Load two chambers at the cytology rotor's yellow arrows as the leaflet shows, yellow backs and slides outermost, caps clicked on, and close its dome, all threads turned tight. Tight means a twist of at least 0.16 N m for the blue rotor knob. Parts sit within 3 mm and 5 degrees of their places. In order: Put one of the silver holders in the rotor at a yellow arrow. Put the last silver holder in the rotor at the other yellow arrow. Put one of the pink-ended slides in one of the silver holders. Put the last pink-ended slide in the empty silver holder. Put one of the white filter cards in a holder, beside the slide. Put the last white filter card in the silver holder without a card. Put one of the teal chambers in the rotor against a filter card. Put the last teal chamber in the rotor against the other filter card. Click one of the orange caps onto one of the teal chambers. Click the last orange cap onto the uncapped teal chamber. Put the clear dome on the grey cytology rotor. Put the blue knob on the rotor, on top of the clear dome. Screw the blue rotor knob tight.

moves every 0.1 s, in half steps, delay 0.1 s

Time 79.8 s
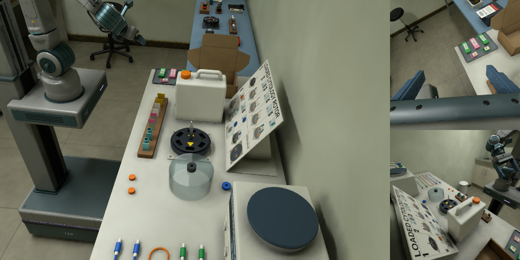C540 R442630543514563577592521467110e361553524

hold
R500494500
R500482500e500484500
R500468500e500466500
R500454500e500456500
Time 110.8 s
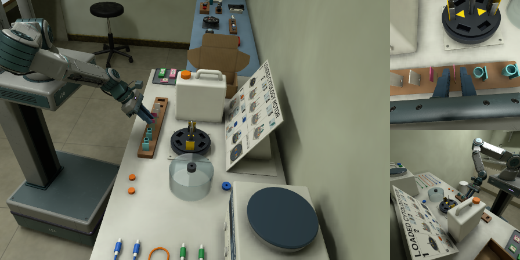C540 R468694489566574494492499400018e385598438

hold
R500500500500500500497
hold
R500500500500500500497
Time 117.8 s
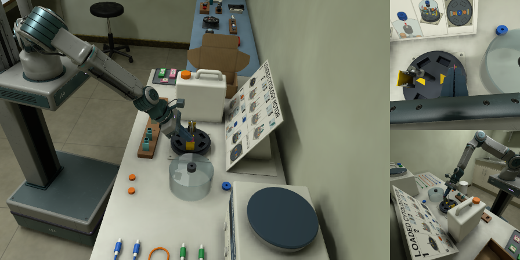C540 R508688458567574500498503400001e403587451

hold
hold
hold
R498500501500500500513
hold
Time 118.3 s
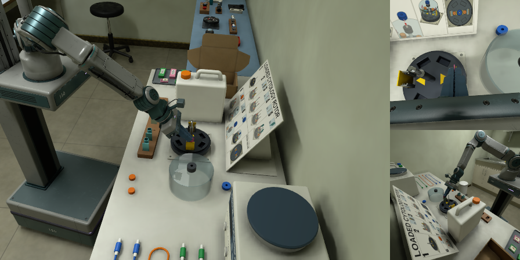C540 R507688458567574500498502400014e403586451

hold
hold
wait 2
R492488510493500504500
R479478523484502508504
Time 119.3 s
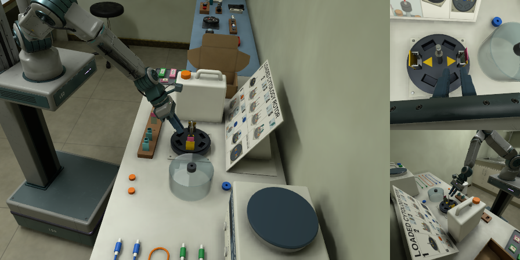C540 R495685471549582472495471405018e412570470

R407498584492520553500e525472563
R406500594527520554500e498492508
R413502601549516549500e478510464
R426502598557510542500
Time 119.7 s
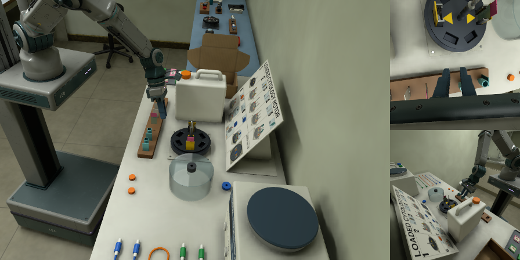C540 R476685490513597478493479403018e413567475

R448512570542506527500
R472520540523504513500
R488518518511502505500
hold
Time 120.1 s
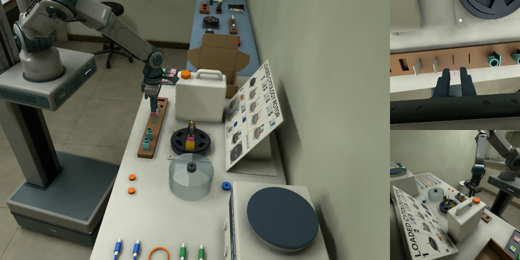C540 R469688500500600498492498400018e412572469

hold
hold
hold
hold
R497514499500498500500
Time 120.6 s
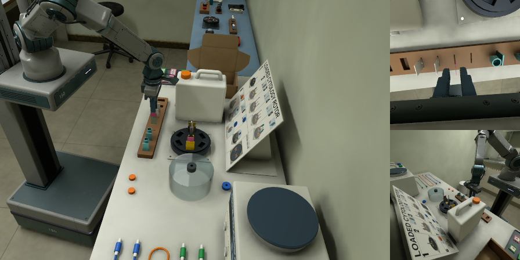C540 R469688500500600498492498400018e412572468

R497530499
R497536499
R499528498
R500516500
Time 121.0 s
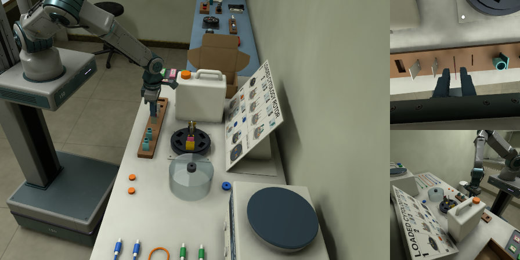C540 R468694500500600498493498400018e414575468

R500506500
hold
R500498500500500500497
hold
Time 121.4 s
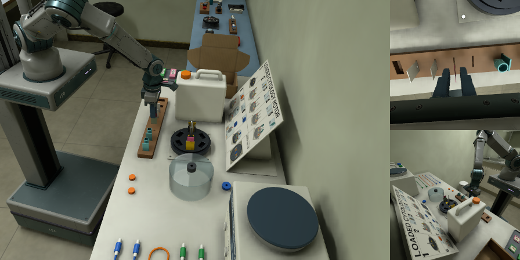C540 R468695500500600498493498400015e415576468

R500500500500500500497
hold
R500500500500500500497
R500500500
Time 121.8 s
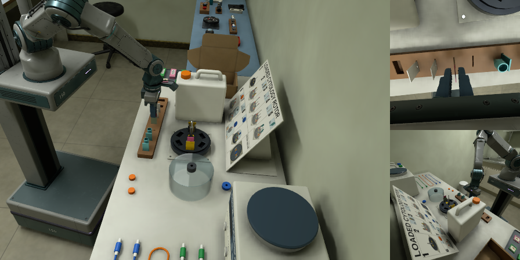C540 R468695500500600498493498400007e415576468

R500500500500500500497
hold
hold
hold
R500476500
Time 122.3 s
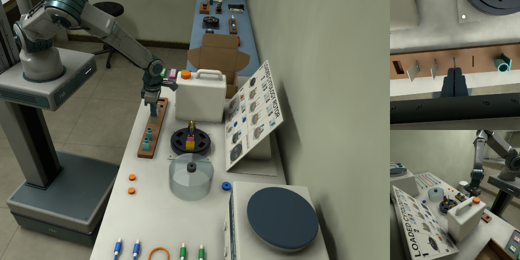C540 R468695500500600499493499400000e415576468

R505454497500494500500
R523450492502466499500
R542462487502434499500
R548474485503414501500
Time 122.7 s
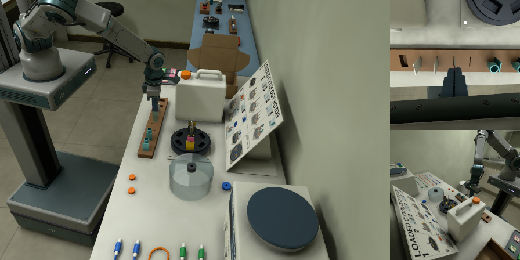C540 R473686499501600499516499401000e411575466

R546480486503406501500
R542484487502402499500
R539486486502402499500
R537488487500402500500
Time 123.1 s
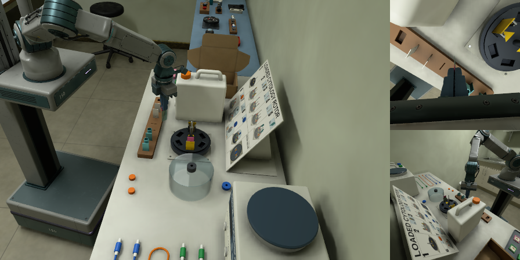C540 R482682496500600501575501434000e413583460

R535488488500402500500
R535488491502402499500
R535486488502402499500
R534486487500402500500
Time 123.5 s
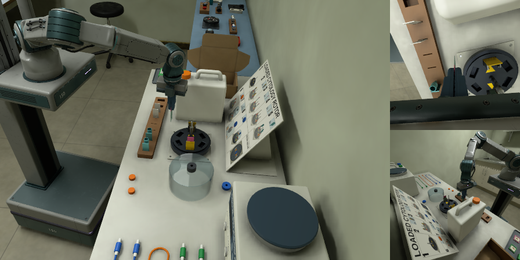C540 R489680493499600501600501499000e415591459

R535488488500402500500
R535488488499402498500
R537486487499402498500e518532502
R540486488499400498500
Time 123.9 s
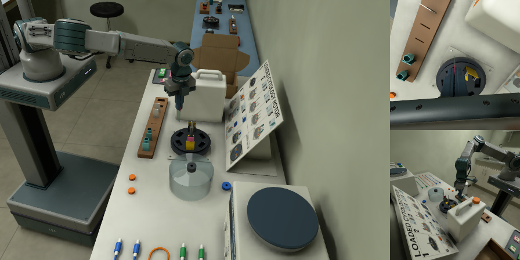C540 R497677490499600499576501565000e419597459

R542486487500402500500
R547486483499402498500
R548488485499408498500
R537506487499438498500
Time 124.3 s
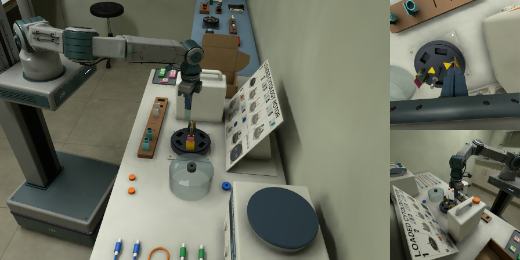C540 R506674487500600498517502598000e424602462

R522522493499470498500
R507518496
R502506499500498500500
hold
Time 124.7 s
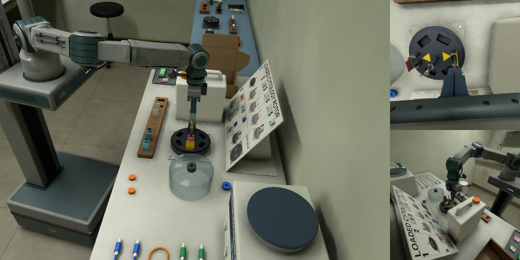C540 R509677486500600498504502600000e426605463

hold
R499502503
R498502504
R498504504
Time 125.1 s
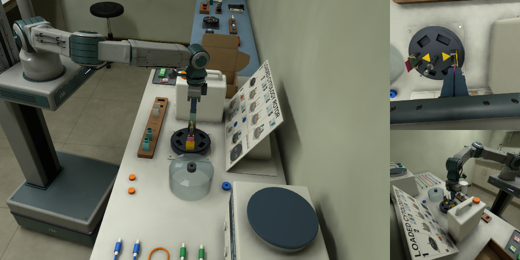C540 R509677487500600498504502600000e426605463

R499504503
hold
hold
hold
R499500498502500499500
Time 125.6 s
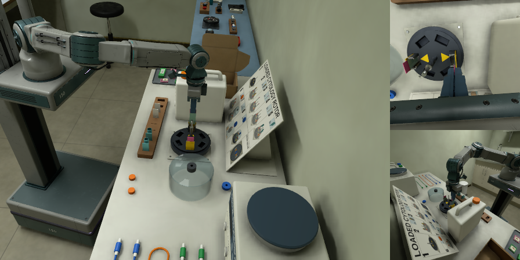C540 R509678487500600498504502600000e426606463

hold
R500504500
R500508500
R500510500
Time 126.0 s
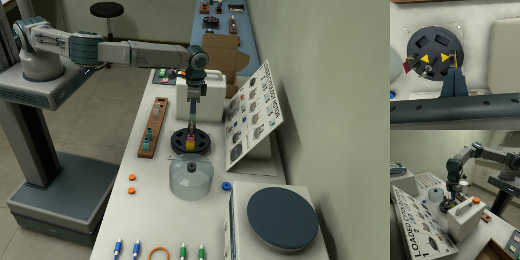C540 R509679487500600499504501600000e426606463

R500510500
R498512501
R498512501
R500512500
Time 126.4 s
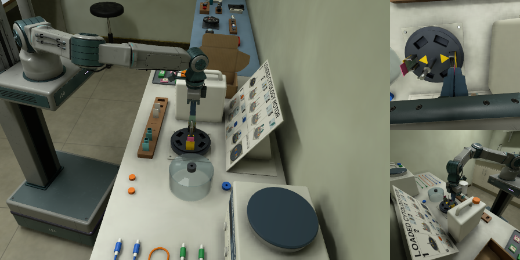C540 R509681487500600499504501600000e426607463

R500512500
R500512500497500499500
R500512500
R501512502
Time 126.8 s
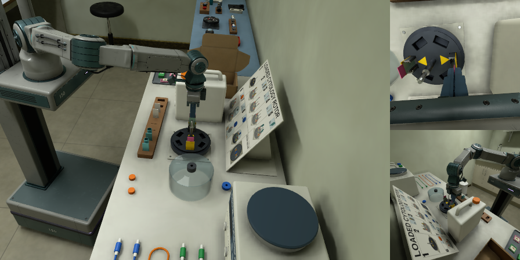C540 R509684487501600497504503600000e426608463

R500512500
R499510498
R499510498
R500512500498500501500
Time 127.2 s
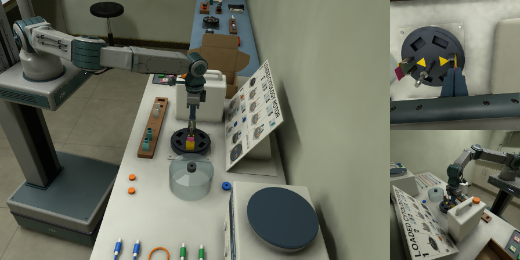C540 R509686487501600497504503600000e426609463

R500512500
R500512500
R500512500
R500512500
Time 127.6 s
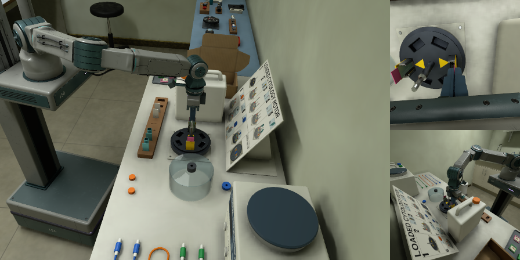C540 R509689487500600497504503600000e427611463

R500512500
R500508500
R500500500
hold
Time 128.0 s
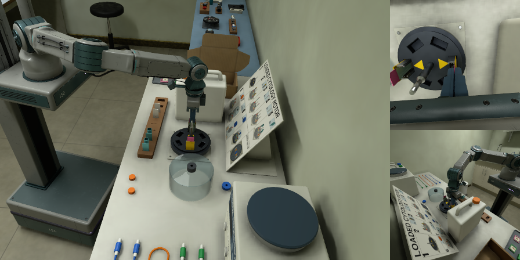C540 R509690487500600497504503600000e427611463

hold
hold
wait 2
R500500500500500500514
hold
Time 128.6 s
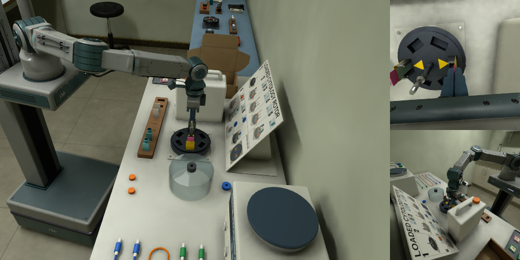C540 R509690487500600497504503600014e427611463

hold
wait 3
R500472500500504500500
R495448503500512500500
R477450513500528500500
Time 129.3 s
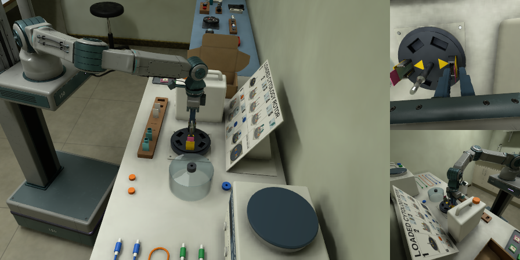C540 R509686487500600497506503600015e427608463

R453470527500546500523
R429486545502572499500
R412494556502590499500
R406498560503600501500e463448484
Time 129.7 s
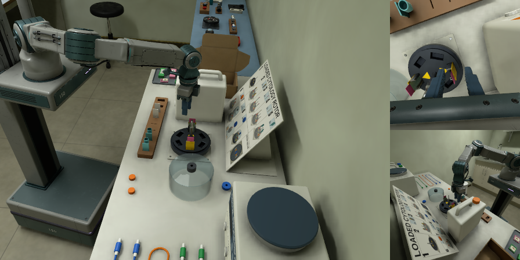C540 R498681494500600497545502589038e420598459

R407500559503602501500e467450491
R406500558502602499500e470446498
R409504558502600499500e474442508
R426518547502586499500e486460512
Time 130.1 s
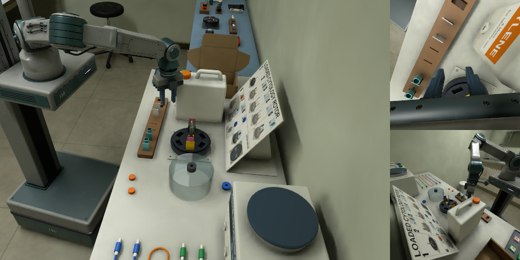C540 R478681506501600498593500537038e413586459

R450536533500568500500e502484511
R475550517501544502500
R492552506501522502500
R500534500500508500500
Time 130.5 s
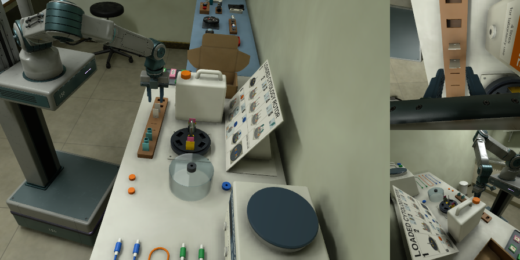C540 R469689512500600499600500495038e415586461

R500512500
hold
hold
R503512498504502499500
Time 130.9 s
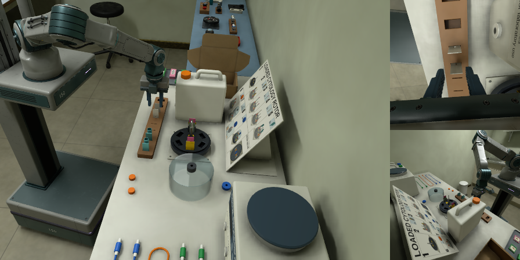C540 R469692512501600499600499493038e416587461

R503526498506502498500
R501530497
R500526500
hold
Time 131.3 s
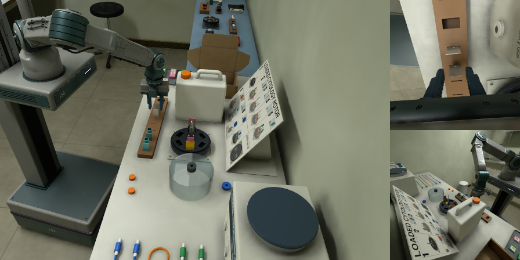C540 R469696512501600501600499492038e417591460

R500506500
hold
R500500500501500502497
R500500500501500502496
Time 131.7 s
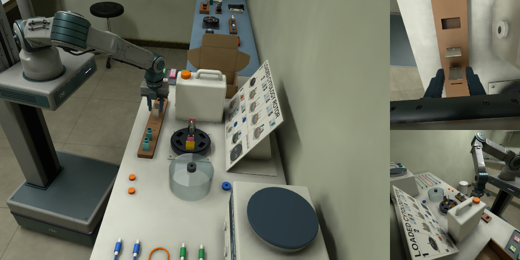C540 R469698512501600501600499492038e417591460

hold
R500500500500500500497
hold
R500500500500500500497
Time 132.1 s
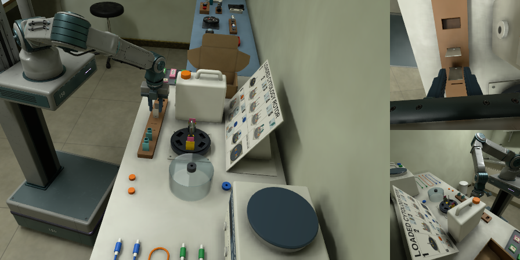C540 R469698512501600502600500492031e417591460

hold
R500498500500500500497
hold
R500500500500500500497
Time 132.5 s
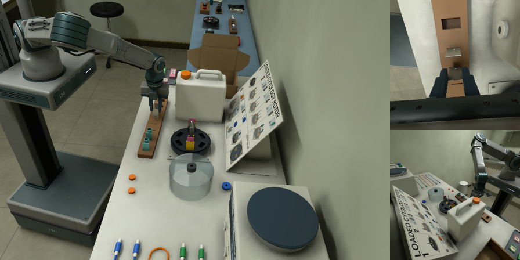C540 R469698512500600502600500492025e417591460

hold
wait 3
R502474499
R504450492
R523446470499500498500
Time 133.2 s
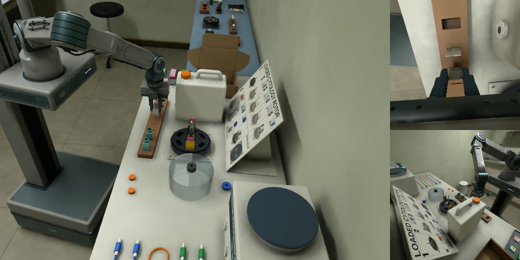C540 R470694512500600502600500492025e415588459

R544458444499498498496e480498484
R561466426500498500508e485512481
R565470418498498501500e493516486
R566468415497498499500
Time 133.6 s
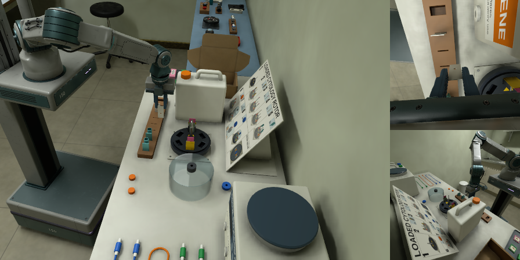C540 R479685500501600502600500493025e412589456

R567470417497498499500
R568470414497498499500
R567470417497496499500
R566470415
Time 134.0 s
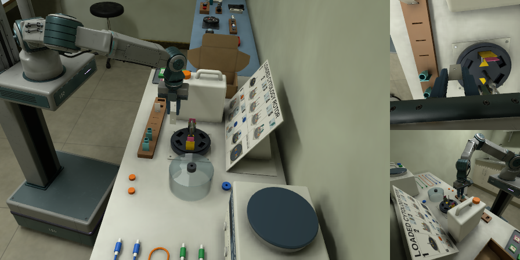C540 R493679482500600500600500495025e414593456

R565470418497498499500
R558482428
R546498443
R526520466
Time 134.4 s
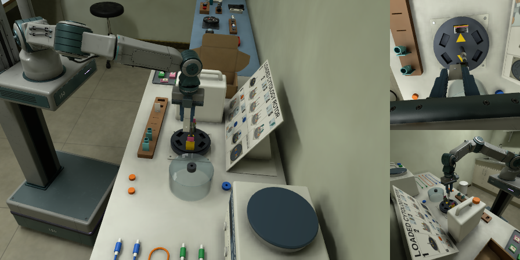C540 R505674466500600499600500496025e421599460

R510534486499498498500
R501526497
R500510500499500498500
hold
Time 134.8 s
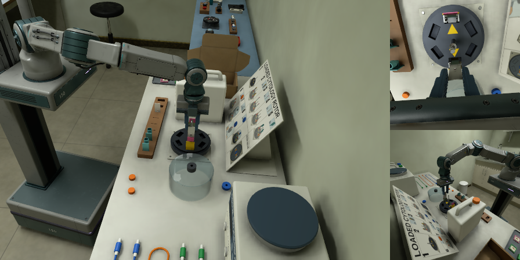C540 R508679462501600499600499497025e422602460

hold
R499502498493502500500
R496506498488502501500
R497506499
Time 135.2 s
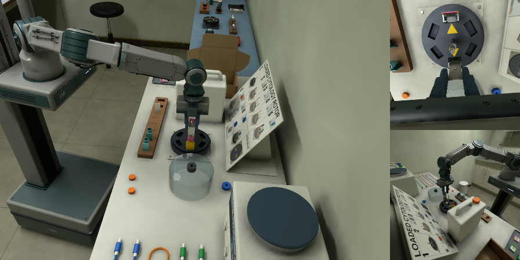C540 R507679462501600495600499496025e422601460

R501504497497500499500
hold
R500502500
hold
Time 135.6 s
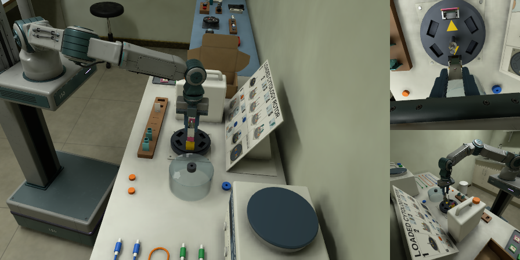C540 R507680462501600493600499496025e422601460

hold
R500502500
R501504502498500501500
hold
hold
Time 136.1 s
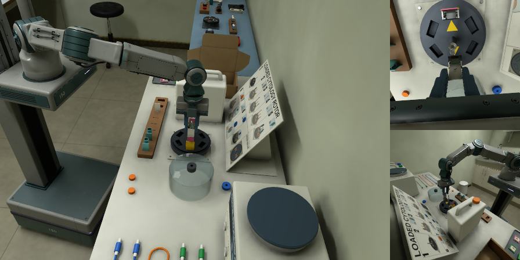C540 R508681462500600492600499496025e423602461

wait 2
R500500500502500499500
R499502498
R499504498
R500506500
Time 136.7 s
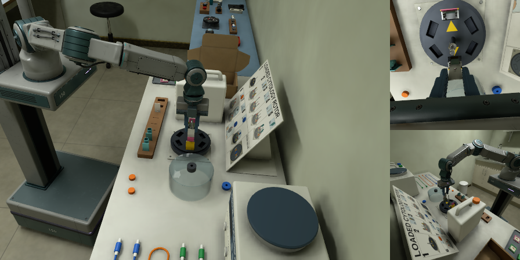C540 R507681462501600493600499496025e422602460

R500510500
R500512500
R500512500
R500510500
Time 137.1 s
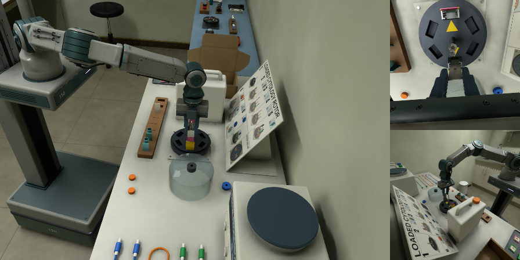C540 R507683462501600493600499496025e423603460

R500512500
R500512500
R500512500
R500510500
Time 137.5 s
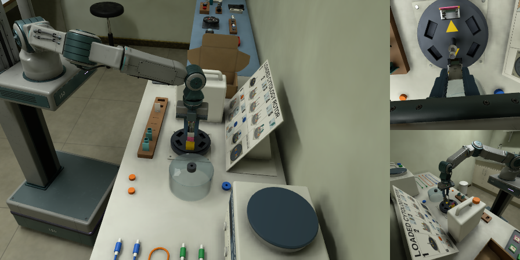C540 R507686462501600493600499496025e423604460

R500512500
R500512500503500501500
R499512498
R499510498503500501500
